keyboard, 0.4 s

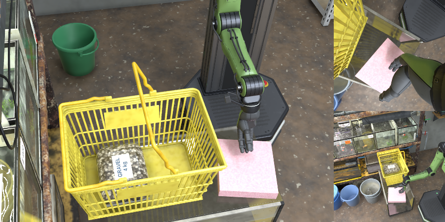R 310 1188 879, 8 53 -85, 2 85 53, 78, tips 15 0 125, 21 93 126, 4 94 125, -12 94 122. Camera 1799, 2 75 66, 100 -3 0

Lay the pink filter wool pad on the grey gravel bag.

> a1 f37 s1
